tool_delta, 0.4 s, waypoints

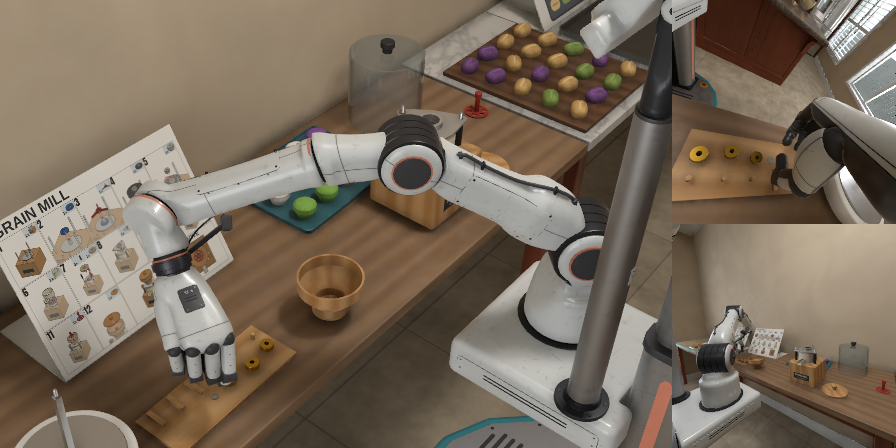R -193 1207 1086, 1 100 0, 48 0 -88, 6, tips 25 46 155, 25 87 157, 8 61 105, -14 57 94, -30 55 84. Base. Camera 1275, 1 63 78, 100 -1 0

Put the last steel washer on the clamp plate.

R497500563501499499500t500500500i500500500m500500500r500501500l500500500 B500500500
